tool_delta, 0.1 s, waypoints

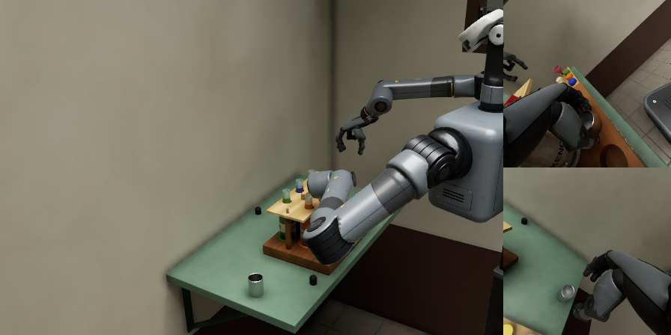R 319 784 1849, 1 100 -1, -79 1 62, 56, tips 17 10 123, 27 83 125, 6 82 124, -13 40 66. L 243 899 1482, -1 100 0, -67 0 -74, 45, tips 17 -16 123, 26 -78 124, 6 -78 125, -13 -42 57. Base. Camera 960, -2 41 91, 100 5 0

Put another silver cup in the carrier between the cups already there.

R497520548499500505499t500500500m500500500r500500499 L500500482502500501504t500503500i501498500m500498500r500501506 B500500500
